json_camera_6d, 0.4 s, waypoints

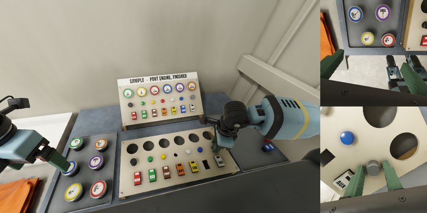R 245 176 536, 0 71 70, 23 -68 69, 35. L -294 145 296, 0 73 69, 100 2 -3, 110. Base. Head -11 44. Camera 1430, 0 -72 -69
{"right": {"position": [0.245, 0.176, 0.536], "rotation": [-0.973, -0.161, 0.168, 0.232, -0.681, 0.694], "gripper": 0.035}, "left": {"position": [-0.294, 0.145, 0.296], "rotation": [0.041, -0.687, 0.725, 0.999, 0.025, -0.033], "gripper": 0.110}, "base": [0.000, 0.000, 0.000], "head": [-0.200, 0.762]}

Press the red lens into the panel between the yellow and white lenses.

{"right": {"position": [0.247, 0.166, 0.527], "rotation": [-0.973, -0.160, 0.168, 0.232, -0.679, 0.696], "gripper": 0.035}, "left": {"position": [-0.295, 0.146, 0.297], "rotation": [0.041, -0.686, 0.726, 0.999, 0.024, -0.034], "gripper": 0.110}, "base": [0.000, 0.000, 0.000], "head": [-0.200, 0.761]}
